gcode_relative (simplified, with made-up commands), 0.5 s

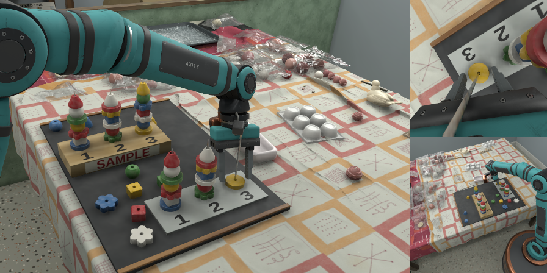R 711 243 40, -3 -35 -94, -100 9 0, 57. Camera 337 -487 636, 31 80 -52, 94 -33 7

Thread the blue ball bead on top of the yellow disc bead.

G91 G1 X-13.2 Y12.1 Z113.4 A0.1 B-0.1 C-1.9 S56.6
